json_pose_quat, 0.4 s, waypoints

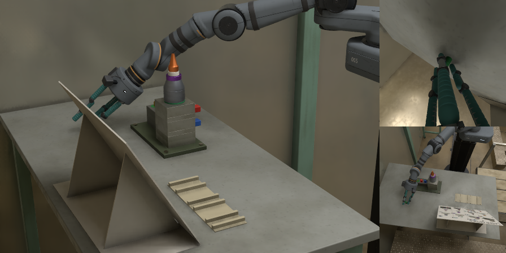R 759 -496 29, 71 -27 -65, -61 23 -76, 38. Camera 1237 1213 719, -40 -83 -38, -90 44 -2
{"arm": {"position": [0.759, -0.496, 0.029], "rotation": [0.238, -0.518, 0.746, -0.344], "gripper": 0.038}}

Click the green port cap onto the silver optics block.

{"arm": {"position": [0.759, -0.496, 0.028], "rotation": [0.236, -0.519, 0.744, -0.348], "gripper": 0.000}}
